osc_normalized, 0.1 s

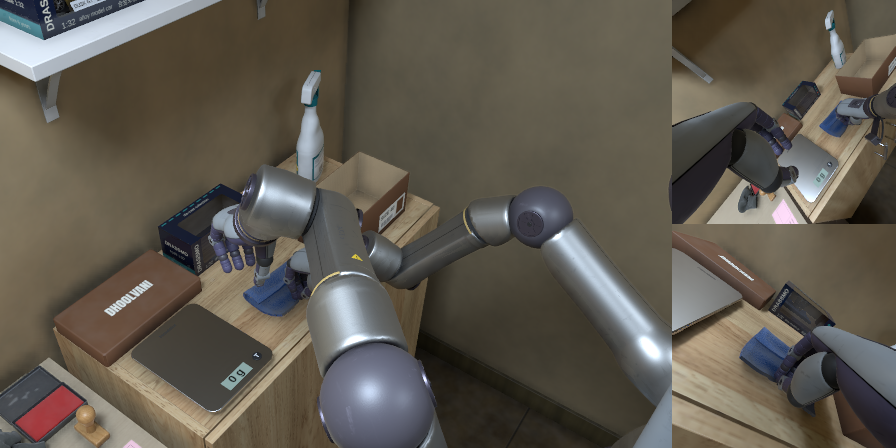R 643 135 14, 16 8 -98, 90 40 18, 0, tips 17 53 131, 23 60 136, 5 63 136, -13 60 134. L 472 293 307, 1 0 -100, -99 -11 -1, 27, tips 17 -30 137, 24 -73 138, 5 -74 138, -14 -73 134. Camera -213 522 1007, 67 -36 -65, -45 -89 3

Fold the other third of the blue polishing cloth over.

[-0.017, -0.009, 0.046, 0.000, 0.000, 0.000, 1.00, 0.000, 0.000, 0.000, 0.000, 0.000, 0.000, 0.000, 0.000, 0.000, 0.000, 0.000, 0.000, 0.000, 0.000, 0.000, 0.000, 0.000, 0.000, 0.49, 0.000, 0.000, 0.000, 0.000, 0.000, 0.000, 0.000, 0.000, 0.000, 0.000, 0.000, 0.000]
